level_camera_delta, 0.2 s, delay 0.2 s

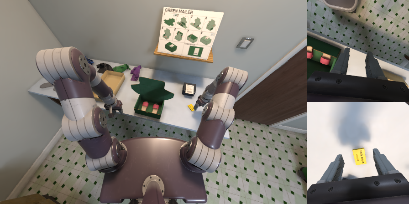R 390 761 441, 0 100 0, -90 0 -43, 72. L -251 651 333, 1 100 1, -100 1 1, 40. Base. Head 0 57. Camera 1645, 0 84 54, 100 0 0

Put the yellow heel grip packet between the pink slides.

R497504506500500500500 L500500500500500500500 B500500500 E501500
